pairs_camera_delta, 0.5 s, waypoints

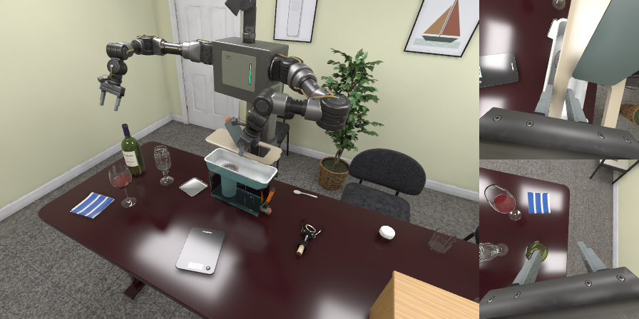R -702 -288 1316, -35 90 27, -93 -36 -2, 70. L 15 -36 1106, -29 62 73, 54 -52 66, 26. Base. Camera 1722, 2 -82 -57

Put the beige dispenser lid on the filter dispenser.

R: position x=-1 y=-2 z=+3 rotation rx=-0.1 ry=+0.0 rz=+0.0 | L: position x=-2 y=-1 z=+1 rotation rx=+0.1 ry=-0.1 rz=-0.1 grip=-26 | base forward=+0 left=+0 turn_left=+1.5
